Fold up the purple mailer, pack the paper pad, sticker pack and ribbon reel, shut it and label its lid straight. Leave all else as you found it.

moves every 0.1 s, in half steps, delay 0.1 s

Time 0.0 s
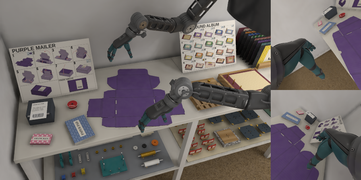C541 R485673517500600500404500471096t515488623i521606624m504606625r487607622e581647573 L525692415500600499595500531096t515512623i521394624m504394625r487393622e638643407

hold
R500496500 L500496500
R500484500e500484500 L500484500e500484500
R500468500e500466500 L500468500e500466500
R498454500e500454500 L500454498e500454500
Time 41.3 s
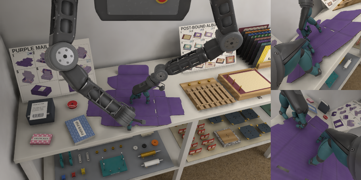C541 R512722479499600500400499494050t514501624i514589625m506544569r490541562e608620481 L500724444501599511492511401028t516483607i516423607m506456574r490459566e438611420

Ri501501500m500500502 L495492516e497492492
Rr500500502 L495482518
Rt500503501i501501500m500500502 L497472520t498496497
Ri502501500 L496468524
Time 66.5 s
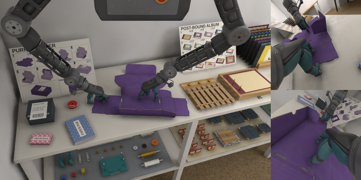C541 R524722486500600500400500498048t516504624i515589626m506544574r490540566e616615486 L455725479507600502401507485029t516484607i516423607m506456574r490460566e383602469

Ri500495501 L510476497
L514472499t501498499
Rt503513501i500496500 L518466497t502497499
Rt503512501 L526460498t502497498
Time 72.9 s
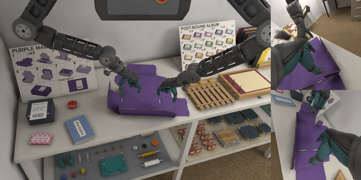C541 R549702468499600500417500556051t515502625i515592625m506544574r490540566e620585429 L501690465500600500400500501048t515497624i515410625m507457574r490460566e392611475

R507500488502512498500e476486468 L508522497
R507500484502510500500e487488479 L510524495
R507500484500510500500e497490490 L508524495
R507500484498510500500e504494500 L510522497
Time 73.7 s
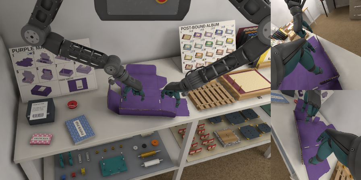C541 R551702459500600501431500572051t515502625i515592625m506544574r490540566e620582427 L504704463500600500400500503049t515497625i515410625m507457574r490460566e399617474

R504500440502536502500e511508517 L502590494
R502500436502538502500e503514512 L500582496
R502500434502538500500e494518506 L500558498
R502506436500538500500e486524501 L500534500
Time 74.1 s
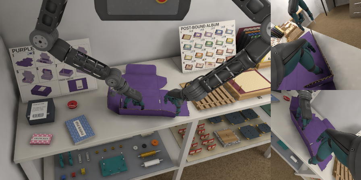C541 R552702448499600502450497586051t515502625i515592625m506544574r490540566e622583429 L505719462500600500400500503049t515497625i515410625m507457574r490460566e405620473

R506516434500538500500e476530498 L500522500
R510538445500532500500e470544504 L498520500
R518572465500520500500e461558509 L496524500i501498500
R519578489500508500500 L494526502t501497500
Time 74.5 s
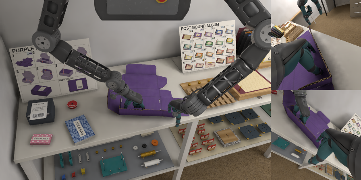C541 R554710435499600504474496596051t515502625i515592625m506544574r490540566e615593431 L506721462501600500400501503051t514500624i514413625m507457574r490460566e408622473

R512546497500502500500 L492528501t501495500i501495500
Li501494500
Lt501494501
Lt501493501i501493501
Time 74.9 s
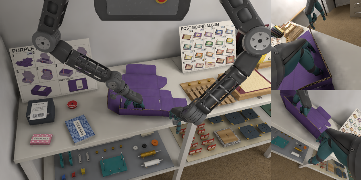C541 R555716435499600504475496597051t515502625i515592625m506544574r490540566e612597431 L506721462501600499400501502051t514500624i514413625m507457574r490460566e408622473

Li502492501
Lt502492501
R504498498 Lt502492501i502491500
L494528500t502492501i502491499
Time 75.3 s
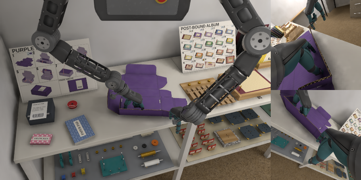C541 R555716435499600504474496597051t515502625i515592625m506544574r490540566e612597431 L506721462502600499400502502050t515499624i515412626m507457574r490460566e407622473

Lt501493501i501491499
L496528500502500504500t501491501i501499500m500500499r500500499
Lt501488501i501505500m500500497r500500497
R506498502t500502500i500496498
R513496519500504500500t500507495i500494494 Li501505500m500500497r500500497
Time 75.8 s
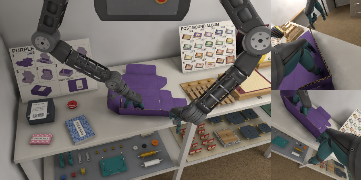C541 R555716435499600504474496597051t515502625i515592625m506544574r490540566e613597431 L506721462502600500400502502050t515500624i515413626m507457572r490460564e407622472

R517494541502508500500t500510487i500494492 Lt501487500i501504500m500500497r500500497
R506496555508520501500t500506490i500496492 Lt501488501i501503501m500500497
R488500561514532501500i500496492 Li501502501m500500497r500500497
R468504558516540501500t500502498i500498498 Lt501489501i501501501m500500497r500499497
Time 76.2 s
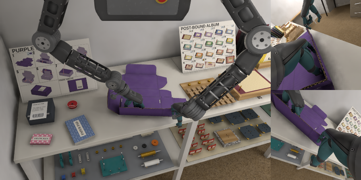C541 R557715443499600507484493599037t515511614i515583616m506544574r490540566e614596432 L506721462502600500400502502051t514501624i515414626m507457569r490460561e408622472

R460506553516542501500t499501497i500499497 Lt501490501i501500500m500500497
R451506539516542499500t500501497i500501498 Lm500499498r500499499
R448506529514538497500 Lr500499500
R450502521510528497500i500502499 Lm500499500
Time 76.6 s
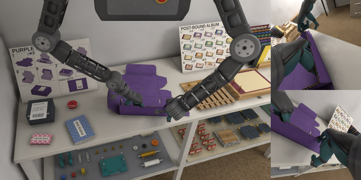C541 R548716454503598519514481597034t515512611i515580612m506544574r490540566e601602428 L506721462502600500400502502051t514501624i514413625m507456565r490459558e408622472

R457500515506518498500
R473500508i500502500 Lt501491501m500500501r500500501
R488500505500502500500 Li501500501
hold
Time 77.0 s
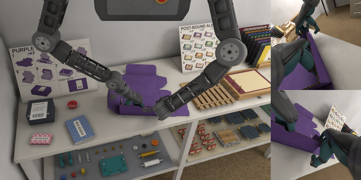C541 R541717456506597522525477594035t515512611i515582611m506544574r490540566e590606427 L506721462502600500400502502051t514501624i514414625m507456566r490458559e408622472

Lt501489501
Rt500505495i501495496 Lt501488501i501501501r500500499
R483502509500496500500t501512495i502487496 Lt501487501i501502501m500500499
R473504518500494500500i502487497 Lm500500498r500499498
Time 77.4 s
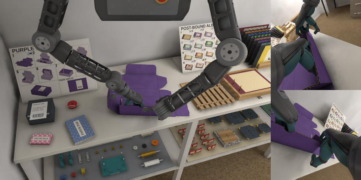C541 R541717456506597522526477594032t516515609i515580609m506544574r490540566e590606427 L506721462502600500400502502051t514501624i514414626m507456566r490458559e407622472

R463504518500488500500t502512499i502489499 Lt501486501i501502500
R453500515500486502500i500496500 L488528501m500499498r500499498
R449498509496482502500i500502499
R448496502494480500500t500503500
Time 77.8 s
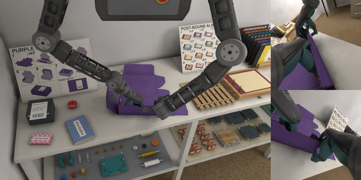C541 R539717458504597523519477595013t517528606i517570608m506543572r490540566e590607428 L506721462502600499400502502049t515502624i514421625m507455564r490457557e407621472

R452496499494482500500t500505500i500502499
R454496495494482500500t500505500i500499500
R460496493494486500500t500496499i501496499r500500499 Lt500487501i500488502
R466498492496488500500t500498498i501492498m500500498r500500497 Li500485502
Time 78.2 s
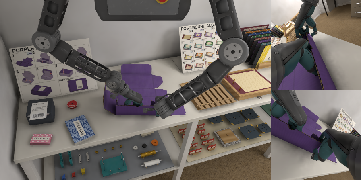C541 R535717457501598520508480598010t518533607i516573608m506544572r490540566e592607429 L506721462501600499400501502044t515501624i515430624m507455564r490457556e407621473

R472500494496492500500t500502497i502489496m500500497 Lt501489501m500501501r500500501
R474500494496492498500t500506497m500500497r500500497 Lt501490501i500482502
R474502496t501507498i502490497m500500497r500500497 Lt501491501m500501502r500501502
R472504496t501506499i501492498m500500497r500500497 Li499480502m500500502r500501502
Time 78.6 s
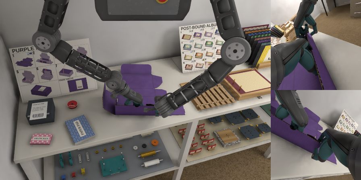C541 R535716457500598518504481598005t518534603i518565605m507544568r490540563e594606429 L506721462501600499400501502042t515501624i516432624m507456564r490457557e407621473

R472504498498496500500m500500498r500500497 Lm500500502r500501502
Rt501504499i501494498m500501498r500501497 Li499481502m500500502
Rt500504499i501494498r500501497
Rt500504499i501494499
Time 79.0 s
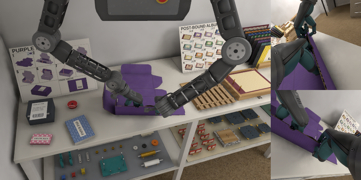C541 R535716457500598518504482598000t519540602i519559604m506545563r490540559e594606429 L506721462501600500400501502042t515501624i516432624m507456567r490458559e407621472

Rt500504499i501494499r500501498
Rt500504499i501494499
R474500498i501495499
R488500499t500501499i500498499
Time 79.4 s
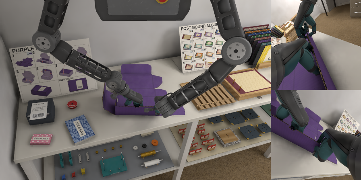C541 R535716457499598518503482598000t518541603i519557605m506546562r490542557e595606429 L506721462501600500400501502042t515501624i516432624m507456567r490458559e407621472

R510500501t502500499i500502499m500500501r500499501
R524492504t501498499i499504499
R522480505t500497499i499506500 Lt501495500i500483501r500500501
R512464505t498483501i498517501m500499505r500500504 Lt501496500i500482501m500500501
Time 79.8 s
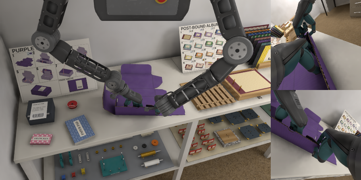C541 R535715457500598518503482598001t519537604i519560605m506546562r490541557e596605429 L505721462501600500400501502041t514498624i516429624m507456567r490458559e407622472

R508452507498498498500t498480501i497520501m500499506r500499505 L496524500t501497500m500501502r500501502
R512458507494486498500t497483501i498514501m500498508r500499506 L493502512500496500500m500501503r500501502
R517474509490472497500t498492501i499503501m500499507r500500505 L490476525500492500500t500498500i499482501r500501503
R519484511488464497500t499498501 L487472547500488500500t500501500i499488500m500500505r500501505
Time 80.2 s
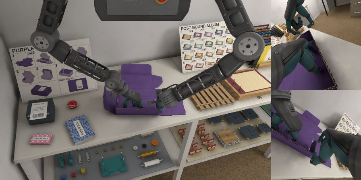C541 R538706459500599513493487599029t516518606i516579607m506544571r490540564e606599428 L504719465501600500400501500046t515495624i515412626m507457570r490459562e405621473

R517486513488462497500i500497501m500500503 L476486555500486502500i500497500
R517488511488462497500r500500501 L479510541i500499500
R519490511488462499500 L493522516502496500500
R523492514490462499500 L500524500
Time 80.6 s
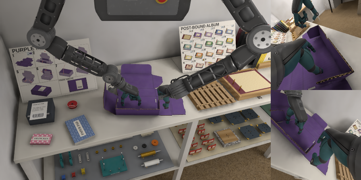C541 R541703461500600505469495595027t516518607i516576608m506544574r490540566e615595433 L501719473500600500400500493049t515497624i515409625m507457574r490460566e402619474

R525496518494462500500 L500520498500500500500
R525500520498462500500 L500516502
R527504522500460502500 L498518502
R531506522500460502500 L496518502
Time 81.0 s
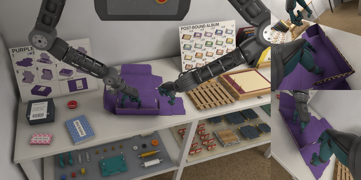C541 R546702464499600502444498583027t516518607i516576608m506544574r490540566e626592441 L501721472501600500400501493049t515498624i515411625m507457574r490460566e404620474

R532508524502460502500 Li500497500
R531508522502460504500
R529508522502462504500 Lt500497501i500496500
R531508522502462502500
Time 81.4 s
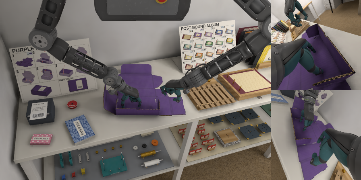C541 R553704470496600502420496560027t516518607i516576608m506544574r490540566e635589454 L502721472501600500400501493050t515499624i515412625m507457574r490460566e404620474

R530508524502460502500 Li500495500
R532508524502460504500
R532512524502462504500 Lt500497500
R535522518500466502500 Lt500497500i500494499
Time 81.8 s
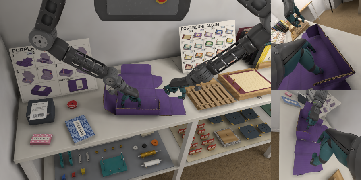C541 R559706475493600502406493534027t516518607i516576608m506544574r490540566e639587464 L501721472501600500400501493049t515498625i515411626m507457574r490460566e404620474

R537530519500472500500 Lt500496500
R541538515502476500500e501514580
R547562509500486502500e485530569
R550582503500494502500 Li500494500
